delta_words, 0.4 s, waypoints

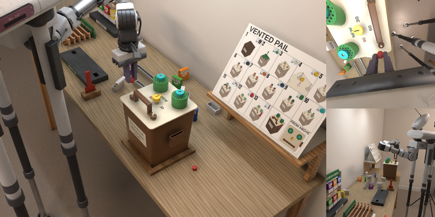R -103 789 1082, 3 100 -5, -80 0 -59, 17. Base. Camera 1117, 1 65 76, 100 -1 0

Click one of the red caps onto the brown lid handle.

R down 17 near 6 tipaway 0 close 17 B500500500
